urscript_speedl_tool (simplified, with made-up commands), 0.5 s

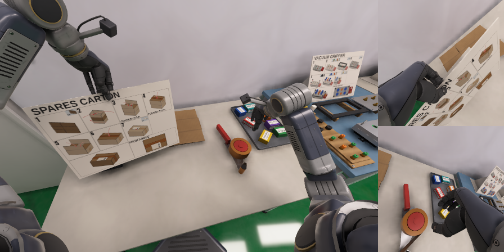R 282 416 402, 0 100 0, 30 0 95, 44, tips 15 18 124, 21 76 126, 4 76 125, -12 77 122, -28 79 109. L -262 254 371, 5 96 -27, 16 -28 -95, 0, tips 16 -41 123, 19 -54 126, 5 -51 123, -12 -47 121, -28 -50 109. Base. Head -3 47. Camera 1404, 0 73 68, 100 0 0

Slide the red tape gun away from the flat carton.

right: speedl(in_tool([0.001, 0.000, 0.000, 0.00, 0.00, 0.00]), a=5)
right: rq_move(138)
right: set_thumb([0.000, 0.000, 0.000])
right: set_index([0.000, 0.000, 0.000])
right: set_middle([0.000, 0.000, 0.000])
right: set_ring([0.000, 0.000, 0.000])
right: set_little([0.000, 0.000, 0.000])
left: speedl(in_tool([-0.223, -0.037, -0.012, 0.00, 0.00, 0.00]), a=5)
left: rq_move(254)
left: set_thumb([0.000, 0.000, 0.000])
left: set_index([0.000, 0.000, 0.000])
left: set_middle([0.000, 0.000, 0.000])
left: set_ring([0.000, 0.000, 0.000])
left: set_little([0.000, 0.000, 0.000])
set_base([0.000, 0.000, 0.000])
set_head([0.00, 0.00])
